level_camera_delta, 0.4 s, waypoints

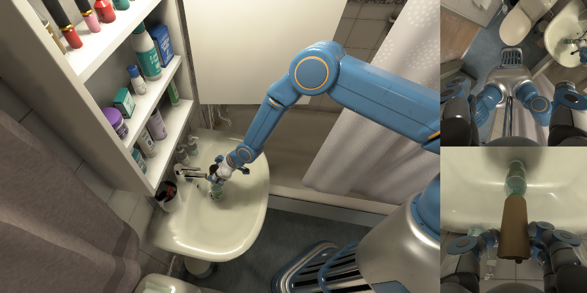R -47 744 425, -53 84 12, -23 -1 -97, 36, tips 0 -30 116, 15 28 117, -15 30 117. L 283 129 -64, 0 100 0, -53 0 85, 115, tips 0 72 116, 15 -71 117, -15 -71 117. Camera 1731, -4 81 59, 100 5 0

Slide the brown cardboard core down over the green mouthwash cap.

R500521499500500500485t500504499i499498499m501495498 L500500500
